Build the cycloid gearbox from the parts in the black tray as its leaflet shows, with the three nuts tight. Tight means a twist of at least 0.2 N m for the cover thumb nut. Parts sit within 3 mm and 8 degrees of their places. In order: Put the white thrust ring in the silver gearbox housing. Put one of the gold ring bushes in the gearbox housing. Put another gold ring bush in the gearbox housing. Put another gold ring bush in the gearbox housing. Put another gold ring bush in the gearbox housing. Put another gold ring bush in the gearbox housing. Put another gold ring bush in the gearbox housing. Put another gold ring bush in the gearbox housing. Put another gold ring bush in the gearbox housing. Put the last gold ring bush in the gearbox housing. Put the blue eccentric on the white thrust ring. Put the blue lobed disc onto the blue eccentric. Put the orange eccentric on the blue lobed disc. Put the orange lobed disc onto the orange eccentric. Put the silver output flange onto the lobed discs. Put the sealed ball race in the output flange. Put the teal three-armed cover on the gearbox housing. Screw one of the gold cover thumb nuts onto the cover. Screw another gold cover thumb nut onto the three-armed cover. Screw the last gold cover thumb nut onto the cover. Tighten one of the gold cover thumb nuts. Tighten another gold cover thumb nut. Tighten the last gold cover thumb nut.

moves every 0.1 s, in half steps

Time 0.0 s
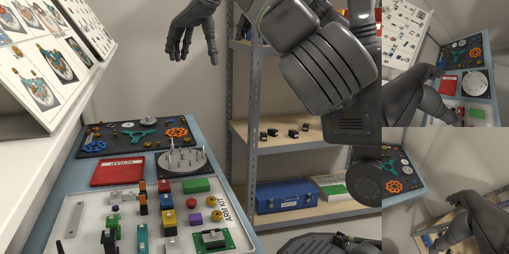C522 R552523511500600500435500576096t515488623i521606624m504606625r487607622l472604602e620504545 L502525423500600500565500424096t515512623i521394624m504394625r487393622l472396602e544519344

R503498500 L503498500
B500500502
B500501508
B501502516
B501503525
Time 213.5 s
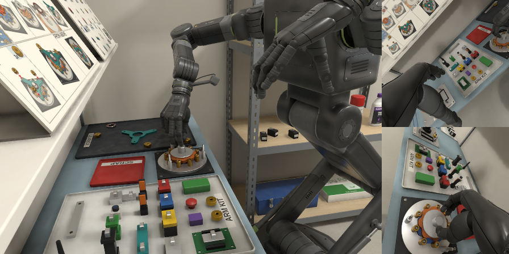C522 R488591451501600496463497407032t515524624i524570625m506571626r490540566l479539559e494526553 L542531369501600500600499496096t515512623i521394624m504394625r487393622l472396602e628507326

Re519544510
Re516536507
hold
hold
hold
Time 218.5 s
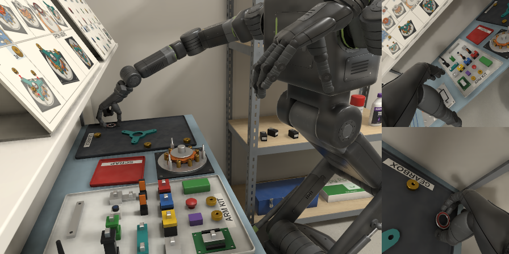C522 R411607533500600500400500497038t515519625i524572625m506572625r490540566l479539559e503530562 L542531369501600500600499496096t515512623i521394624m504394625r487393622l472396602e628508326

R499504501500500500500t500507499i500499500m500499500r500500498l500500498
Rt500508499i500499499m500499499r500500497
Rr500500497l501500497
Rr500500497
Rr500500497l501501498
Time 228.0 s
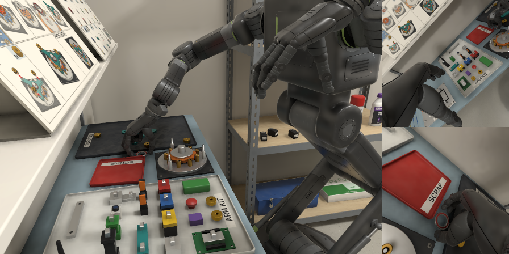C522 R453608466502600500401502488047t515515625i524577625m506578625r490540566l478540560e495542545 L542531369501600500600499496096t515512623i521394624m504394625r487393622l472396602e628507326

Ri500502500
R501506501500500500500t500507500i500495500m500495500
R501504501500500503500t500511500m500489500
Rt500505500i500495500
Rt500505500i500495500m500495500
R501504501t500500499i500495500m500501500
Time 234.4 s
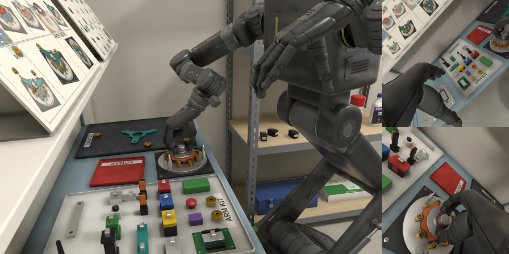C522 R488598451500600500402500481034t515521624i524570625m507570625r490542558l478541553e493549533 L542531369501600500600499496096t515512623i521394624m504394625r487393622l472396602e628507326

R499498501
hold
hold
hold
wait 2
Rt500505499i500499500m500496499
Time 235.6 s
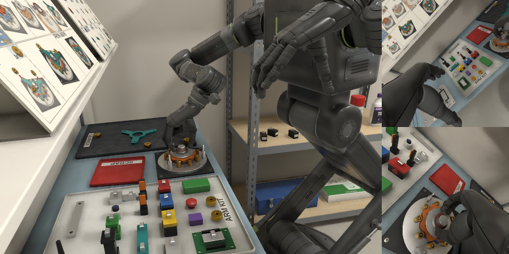C522 R488595451500600500402500481038t515519624i524572625m507572625r490542558l478541553e492548532 L542531369501600500600499496096t515512623i521394624m504394625r487393622l472396602e628507326

R500468503t500497500i500505500m500505500r500500502l500500502
R500470503r500500504l500500503
R500482503l501498505
R499492501r500500503l501498503
Rr500500502l501499503
Rr500500502
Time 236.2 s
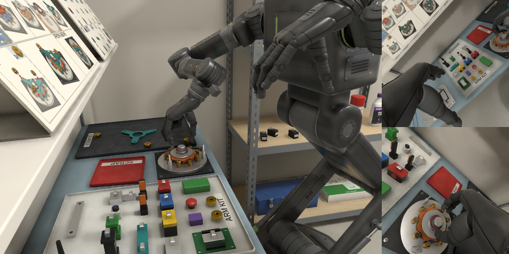C522 R488591451500600500402500481045t515516624i524577625m507577625r490541564l479539559e491546532 L542531369501600500600499496096t515512623i521394624m504394625r487393622l472396602e628507326

hold
Rt500499500i499502501
Rt500493501i498509502m499490495
Rt500483501i495519501m498477480r500499501
Rt500477499i495523498m499471463
Rt500479498i494518497m501479462
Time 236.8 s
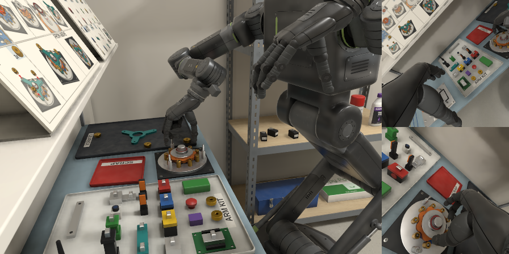C522 R488591451500600500402500481059t515500625i520596626m505552603r490541565l479539560e491546532 L542531369501600500600499496096t515512623i521394624m504394625r487393622l472396602e628507326

Rm501492473
Ri497503499m501498487
Rm500500494
hold
R494496509500498500500t500510502i500495502
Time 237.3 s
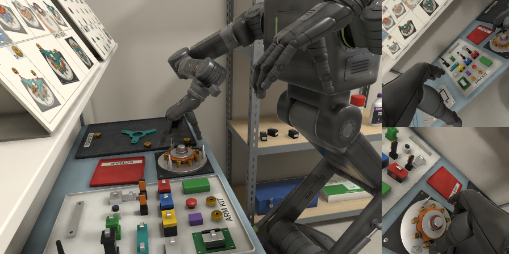C522 R488591451500600500402500481072t515488623i515606624m506544574r490541566l479539560e491546532 L542531369501600500600499496096t515512623i521394624m504394625r487393622l472396602e628507326

R483488520500492500500i500489502
R467486540499484499500t500508501i500489501
R450490563499474499500t500504500i500495500e524442601
R439496580500466500500t500503500i500497500e539430618
R433498586500464500500t500503500e550428612
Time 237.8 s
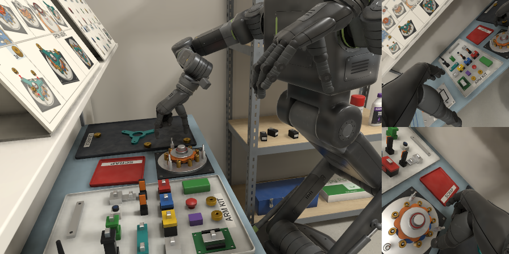C522 R479589462500600501407500464055t515499625i515594626m506544574r490541566l479539560e495536550 L542531369501600500600499496096t515512623i521394624m504394625r487393622l472396602e628507326

R432502584499464499500t500501500
R431504583499464499500t500505500i500494500m500500497r500500498l500500498
R433512583497464500500t500499500i500501500m500499500r500500501l500499500
R435518582499464501500t500504500i500496500m500499500r501500500l500500499
R435526582499464501500t500500499i500502500m500500502r500500501l500500501
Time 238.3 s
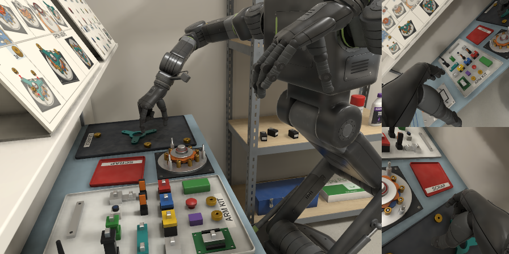C522 R462591483501600501422501437050t515502625i515590626m506543574r490540566l478539559e508523569 L542531369501600500600499496096t515512623i521394624m504394625r487393622l472396602e628507326

R435530579500466500500
R436532577500466500500t500499500
R437530573499468501500
R444526566499472501500
R457520550499478501500
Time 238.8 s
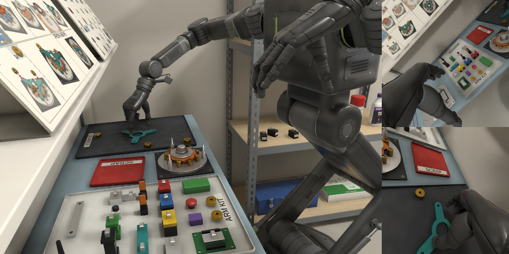C522 R446599502500600500443500418050t515502624i515591626m506544575r490540566l478539560e511521572 L542531369501600500600499496096t515512623i521394624m504394625r487393622l472396602e628507326

R474512533500484500500
hold
R499502501500496500500
hold
hold
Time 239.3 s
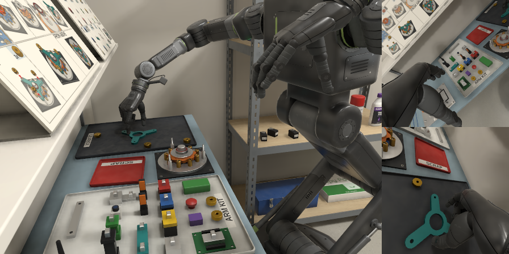C522 R443601507500600500449500414050t515502624i515591626m506544575r490540566l478539560e510522571 L542531369501600500600499496096t515512623i521394624m504394625r487393622l472396602e628507326

R500518500501500501500
R501536499
R503536500
R500522500
R500510500
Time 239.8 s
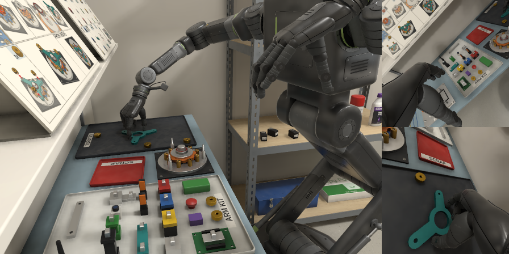C522 R443607507500600500449500414050t515502624i515591626m506544575r490540566l478539560e509525569 L542531369501600500600499496096t515512623i521394624m504394625r487393622l472396602e628507326

hold
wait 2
Rt500505500i500496500
Rt500511500i500491500
Rt500511500i500490500
Rt500501500i500499500
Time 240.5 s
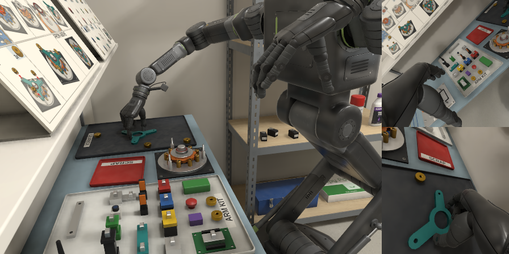C522 R443607507500600500449500414040t515509624i515585626m506544575r490540566l478539560e509525569 L542531369501600500600499496096t515512623i521394624m504394625r487393622l472396602e628507326

Rt500504500i500496500m500500498r500500499l501500499
Rt501509500i501491500m500500497r500500497l501500497
Rm500500497
Rt500510499i501490499m500500497r500500497l501501497
R500502500t500510499m500500497r500500497
R500500500t500511499m500500497l501501498
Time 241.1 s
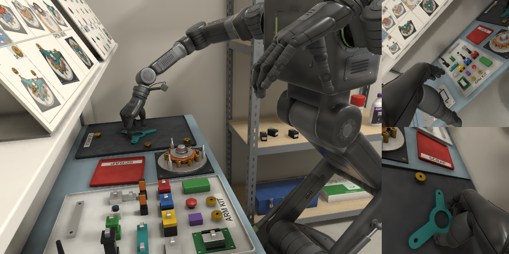C522 R443607507500600500449500414038t515510624i515584625m506544569r490540561l479540555e509525569 L542531369501600500600499496096t515512623i521394624m504394625r487393622l472396602e628507326

Ri501490500m500500497r500500497l500500498
hold
R500498500m500500497r500501497l500500498
R500496500
R501492499t501510499m500500497r500501498l500501498
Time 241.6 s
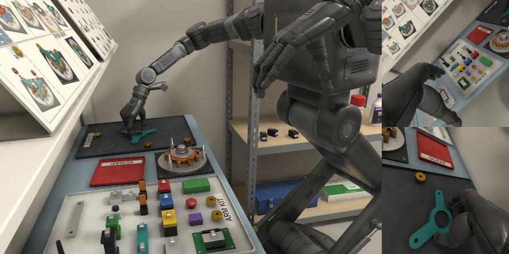C522 R443607507500600500449500414038t515511624i515584626m506544565r490541558l479540552e509525569 L542531369501600500600499496096t515512623i521394624m504394625r487393622l472396602e628507326

R500488500
R500486500
R499484499m500501499r500501499l500501499
hold
R500494500
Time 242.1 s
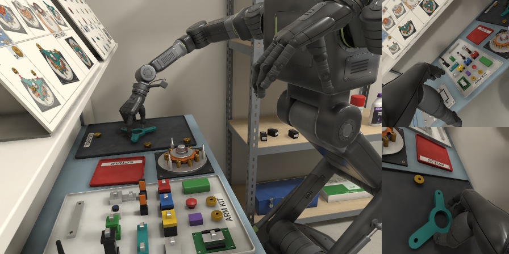C522 R443604507500600500449500414039t515511624i515584626m506545563r490542556l478542551e509524570 L542531369501600500600499496096t515512623i521394624m504394625r487393622l472396602e628507326

R500498500
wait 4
R500498497
hold
hold
hold
R506484494e500486503
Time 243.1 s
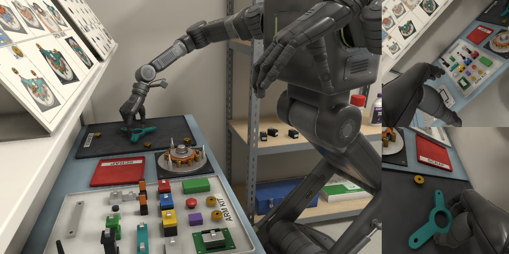C522 R443604506500600500449500414039t515511624i515584626m506545563r490542556l478542551e509524570 L542531369501600500600499496096t515512623i521394624m504394625r487393622l472396602e628507326

R512470484500504500500
R526464467500510500500
R542466451500514500500
R549466441500516500500
R550466437500518500500
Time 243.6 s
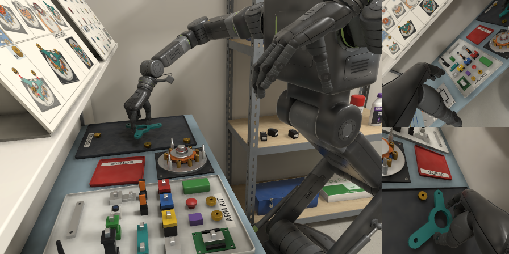C522 R451597498499600500442500419039t515511624i515584626m506545563r490542556l478542551e511520572 L542531369501600500600499496096t515512623i521394624m504394625r487393622l472396602e628507326

R550470437499518499500
R551470436499518499500
R551474436499518499500
R553478434499518499500
R553486434499518499500t502510500r499501500
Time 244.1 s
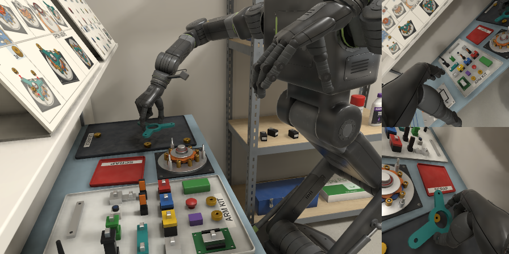C522 R462590483500600500431500428039t515511624i515584626m506545563r490542556l478542551e508521570 L542531369501600500600499496096t515512623i521394624m504394625r487393622l472396602e628507326

R553490434499518499500
R553494434500518500500e463528458
R554498433500518500500
R554498433500518500500
R554500433499518499500
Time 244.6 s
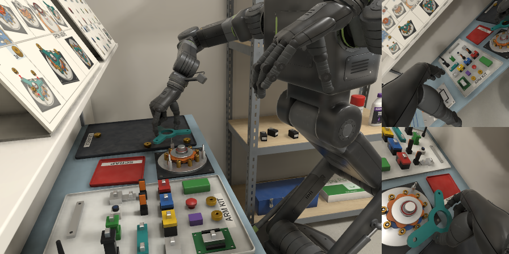C522 R477589464500600499420499441039t517511625i515584626m506545563r490543556l478542551e499530558 L542531369501600500600499496096t515512623i521394624m504394625r487393622l472396602e628507326

R550500437499518499500
R547502443499518499500
R536508457500512500500e475534437
R525514471500508500500t499510499
R511512489
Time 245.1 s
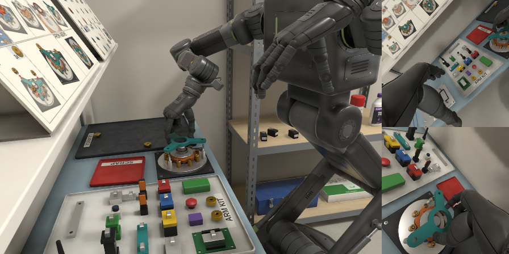C522 R488590452500600498413499451039t516511625i515584626m506545563r490543556l478542551e493540543 L542531369501600500600499496096t515512623i521394624m504394625r487393622l472396602e628508326

hold
hold
hold
hold
hold
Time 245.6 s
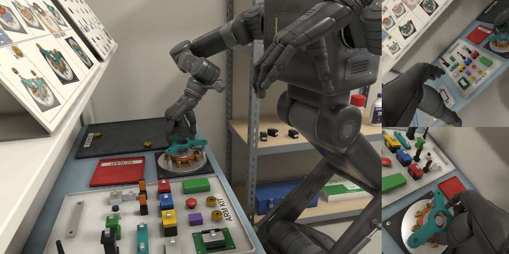C522 R488591451500600498412499452039t515511624i515584626m506545563r490543556l478542551e492541542 L542531369501600500600499496096t515512623i521394624m504394625r487393622l472396602e628507326

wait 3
R497500503
R496500504
R496504504
R497506503
R499510501
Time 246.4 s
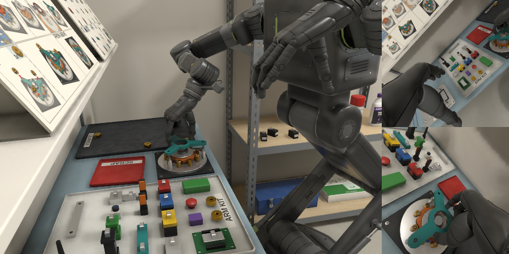C522 R488592452500600498412499452039t515511624i515584626m506545563r490543556l478542551e493541543 L542531369501600500600499496096t515512623i521394624m504394625r487393622l472396602e628507326

R499510501
R499512501
R499512501
R499512501
R499510501
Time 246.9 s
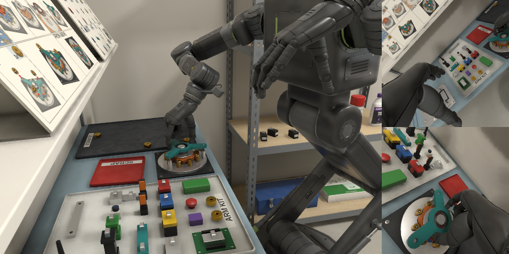C522 R488595452500600498412499452039t516510624i515584626m506545563r490543556l478542551e494542543 L542531369501600500600499496096t515512623i521394624m504394625r487393622l472396602e628507326

R499510501
R499512501
R499512501
R499512501
R499508501
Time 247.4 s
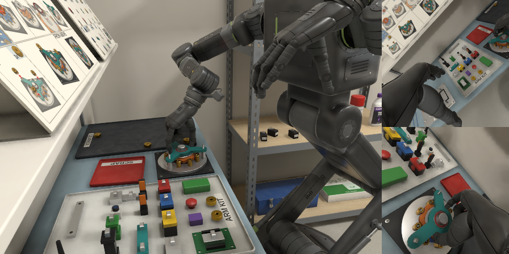C522 R488598452500600498412499452039t516510624i515583626m506545563r490543556l478542551e494543543 L542531369501600500600499496096t515512623i521394624m504394625r487393622l472396602e628507326

R499498501
R499498501
Rt501511499i500491499
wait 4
R499498501t500505500i500496500
Rt500499500i500501500
R499496501
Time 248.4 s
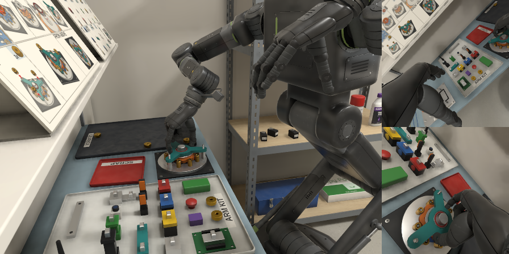C522 R488598452500600498412499452040t516510624i515584625m506545563r490543556l478542551e494543543 L542531369501600500600499496096t515512623i521394624m504394625r487393622l472396602e628507326

R499492501t500498500i500501500
R500478500t500498500i500502500
R497466503t500497500i500503500
R480458517500504500500t500496500i500504500m500499505r500498503l500498504
R462460536501512499500t499497500m500498507r501497504l500499503
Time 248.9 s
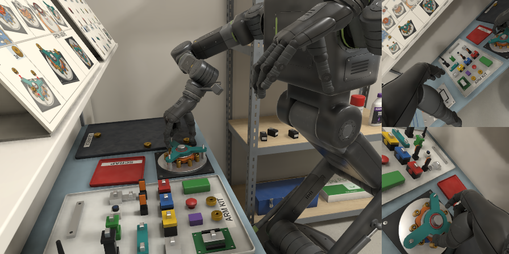C522 R487593452500600498412499452045t516506624i515587625m506545563r490543556l478542551e494541544 L542531369501600500600499496096t515512623i521394624m504394625r487393622l472396602e628507326

R440474556503520500500m500499507r500498507l501498505
R425490569503524500500m500500506l501499503
R418504576501526501500r500500504e523468553
R418514576500528500500m500500503l500500502e522472544
R423532570500526500500r500500502
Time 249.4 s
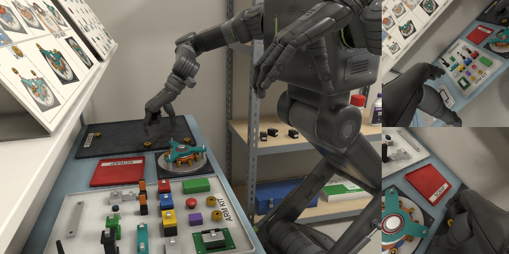C522 R468590470500600499404500472047t515504624i515589625m506543574r490540564l478539557e498533556 L542531369501600500600499496096t515512623i521394624m504394625r487393622l472396602e628508326

R432546562501520499500l500500502
R448552547503514500500
R467542532501510501500l501500501
R483524514l501500501
R494508506
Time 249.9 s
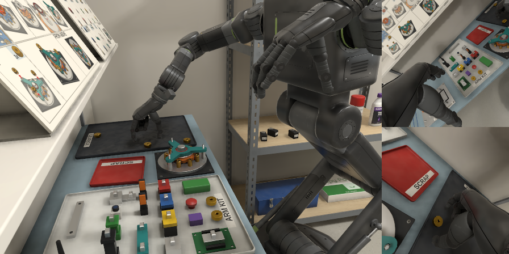C522 R457601480500600500401500483047t515504624i515589625m506543574r490540566l479539559e501534559 L542531369501600500600499496096t515512623i521394624m504394625r487393622l472396602e628508326

R500500500
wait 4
R501498499
hold
hold
hold
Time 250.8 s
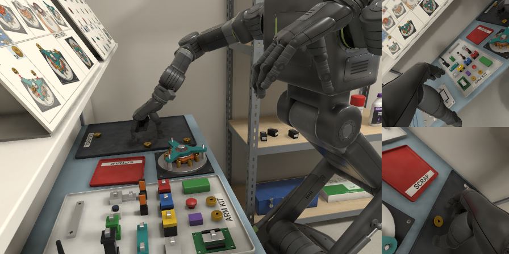C522 R457601480500600500401500483047t515504624i515589625m506543574r490540566l479539559e501534559 L542531369501600500600499496096t515512623i521394624m504394625r487393622l472396602e628508326

R499504499t500506500i500494500
R499510499500502500500t500512500i500488500
R500516500t500512500i500487500
R500518500t500511500i500494500
R500522500t500503500i500497500m500500499
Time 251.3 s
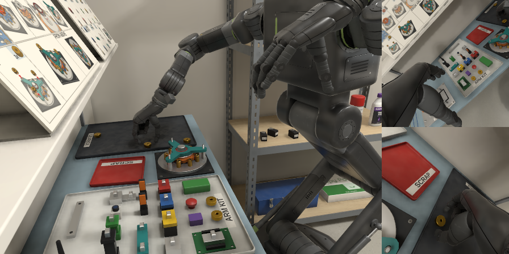C522 R457604480500600500401500484027t515518624i515577625m506543574r490540566l479539559e501535558 L542531369501600500600499496096t515512623i521394624m504394625r487393622l472396602e628508326

R500524500t500498500i500498500m500501500
R500516500t500502500i500497500
R500506500i500497500
Rt500502500i500498500
Rt500502500i500498500
Rt500506499i500494499m500500499r500500499l500500499
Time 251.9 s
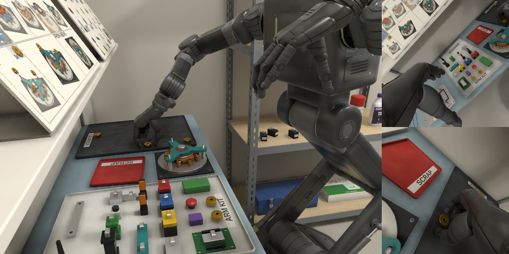C522 R457607480500600500401500484023t515520624i515573625m506544574r490540566l479539559e501537557 L542531369501600500600499496096t515512623i521394624m504394625r487393622l472396602e628508326

Rt500505500i500495500m500499500r500500501l500500501
Rt500509500i500491500l500500501
Rt500500501i499500500m500500501r500500501
Rt500506499i500495499m500501499r500500498l500500499
Rt501509498i501491498m500500497r500500497l501500497
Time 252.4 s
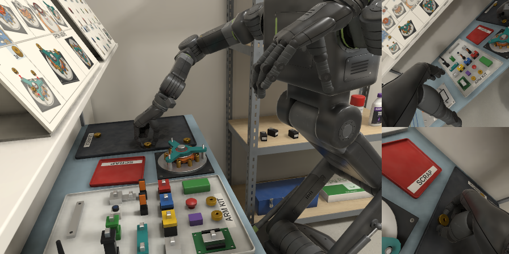C522 R457607480500600500401500484012t515528624i515566625m506544573r490540565l479539559e501537557 L542531369501600500600499496096t515512623i521394624m504394625r487393622l472396602e628508326

Rt501512497i502488497r500500497
Rm500500497r500500497l501500497
Rm500500497r500500497
Rm500500497r500500497l500500498
Rm500500497r500500497l500500498
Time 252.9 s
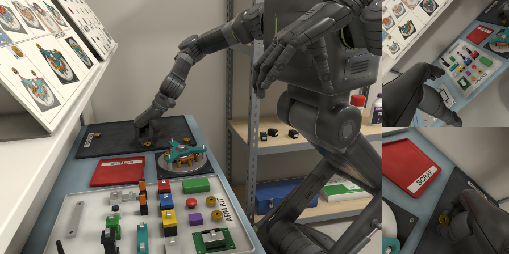C522 R457607480500600500401500484011t515528624i516565625m506543568r490540561l479539555e501537557 L542531369501600500600499496096t515512623i521394624m504394625r487393622l472396602e628508326

R500488500
R501468499m500500497r500501497l500501498
R510448479e489484495
R526438447m500500497r500501498l500501498e476492474
R540440422e464506448
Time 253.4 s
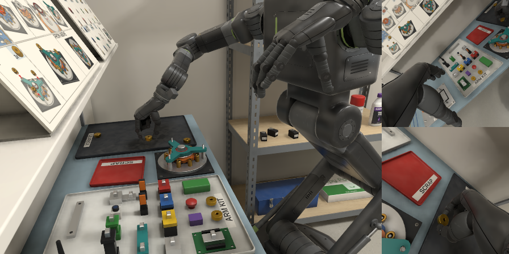C522 R460597473500600500401500484011t515528624i516565625m506543564r490541557l478541552e499535556 L542531369501600500600499496096t515512623i521394624m504394625r487393622l472396602e628507326

R548450407500500500500e458520429
R549462400m500502499r500501499l500501499e456528413
R551474399e459530402
R552480397e466530392
R554486399r499502499e473528387
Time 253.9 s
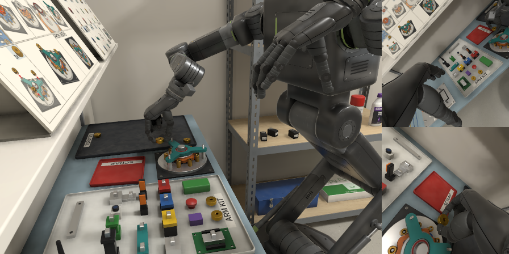C522 R472589450500600500401500484012t515528624i516565625m506545563r490542556l478542551e489541534 L542531369501600500600499496096t515512623i521394624m504394625r487393622l472396602e628508326

R547496412e484526398
R534512436e495522428
R519518466
hold
R500502500
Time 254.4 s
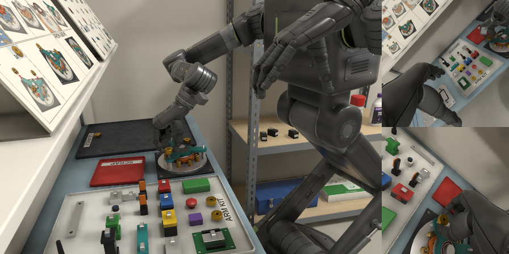C522 R479591436500600500401500484012t515528624i516565625m506545563r490543556l478542551e487546518 L542531369501600500600499496096t515512623i521394624m504394625r487393622l472396602e628507326

hold
hold
hold
R501500501500500503500
R503500503502500507500
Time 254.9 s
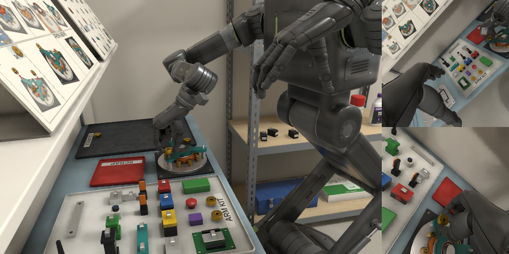C522 R479591436498600500401499484012t515528624i516565625m506545563r490543556l478542551e487546517 L542531369501600500600499496096t515512623i521394624m504394625r487393622l472396602e628507326

R503504503
R500508503
R499510501
R499508501t502511497
R500508503
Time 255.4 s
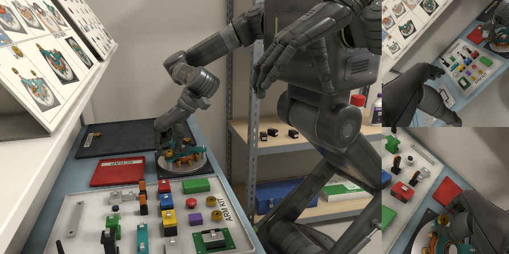C522 R479593436497600501401497484011t515528624i516565625m506545563r490543556l478542551e488547517 L542531369501600500600499496096t515512623i521394624m504394625r487393622l472396602e628507326

R500508503
R499508501
R499508501
hold
R499498501
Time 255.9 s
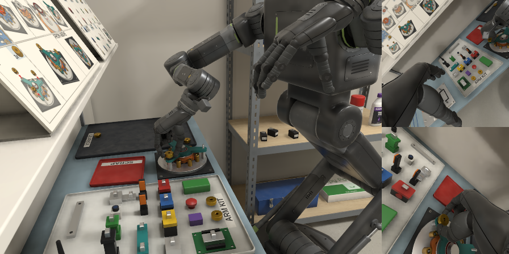C522 R479595436497600501401497484011t516528624i516564625m506545563r490543556l478542551e488548517 L542531369501600500600499496096t515512623i521394624m504394625r487393622l472396602e628507326

hold
hold
hold
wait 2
R506502503t500505499i500495499
R510504504t500501500i500500501
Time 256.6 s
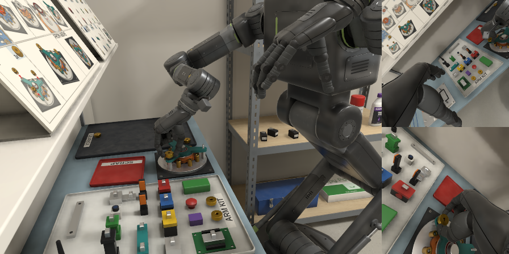C522 R480595436496600501401497484012t516529624i515566625m506545563r490543556l478542551e488548517 L542531369501600500600499496096t515512623i521394624m504394625r487393622l472396602e628507326

R517504505t500499500i500501500
R523504505t500497500
R527502507t500496500i501498499
R528502508t500496500i501496499
R527502507t500491500i501499499m500499504r500498504l500499503
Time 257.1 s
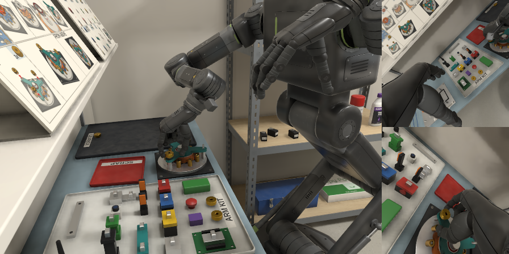C522 R484595437496600500401496484024t515524624i515581626m506545563r490543556l478542551e489549517 L542531369501600500600499496096t515512623i521394624m504394625r487393622l472396602e628507326

R524502507t500486501i501502499m500498507r500499503
R520502514t500483501i501505499m500498507r500498506l501498506
R516502521t500486500i500504499m500500506r500500504l501500503
R516502524m500500504r500500504l500500503
R519500521m500500503r500500502l500500502
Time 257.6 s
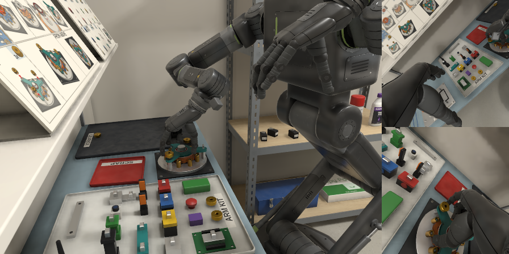C522 R487595440496600501401497484050t515505624i516596624m506543573r490541563l478540557e490550519 L542531369501600500600499496096t515512623i521394624m504394625r487393622l472396602e628507326

R523500514i499494501r500500502
R526500505i499491502r500500502
R527500495i500489502l501500501
R525498485i502487502r500499501e498504476
R519500477i504487502
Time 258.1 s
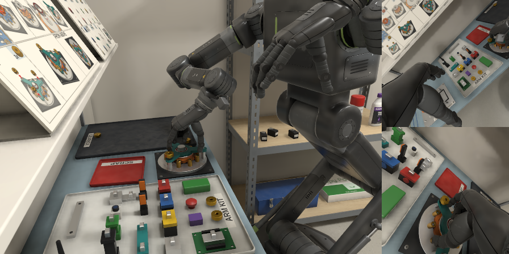C522 R492595441496600501401496486047t515504624i512590625m506543574r490541566l479540559e491552518 L542531369501600500600499496096t515512623i521394624m504394625r487393622l472396602e628507326

R514498469i505489502r500499501l500499501
R502500463
R488502472i503501500
R481500485i501504500
R480498495i500506499
